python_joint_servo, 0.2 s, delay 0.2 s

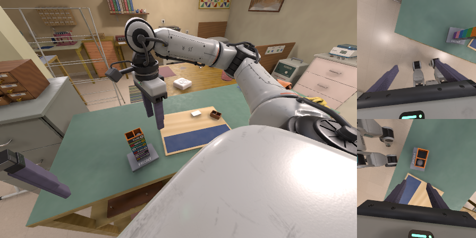R joints 96 55 -77 113 -80 105 -18, 405 -245 191, 0 0 -100, 98 -21 0, 70. L joints 108 34 -82 116 -69 99 -95, 350 106 225, 0 0 -100, 0 -100 0, 128. Torso joints 322. Base. Head -48 43. Camera 125 -62 496, 48 -54 -68, -75 -66 0
right.servo_j([1.669, 0.964, -1.345, 1.977, -1.395, 1.827, -0.322])
right.gripper.move(0.070)
left.servo_j([1.877, 0.596, -1.435, 2.028, -1.202, 1.726, -1.662])
left.gripper.move(0.128)
torso.move(0.322)
base.move(0.000, 0.000, 0.000)
head.move(-0.844, 0.754)

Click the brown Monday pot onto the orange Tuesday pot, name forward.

right.servo_j([1.660, 1.311, -1.356, 2.015, -1.417, 1.831, -0.728])
left.servo_j([1.882, 0.593, -1.432, 2.024, -1.197, 1.731, -1.662])
torso.move(0.319)
head.move(-0.843, 0.754)
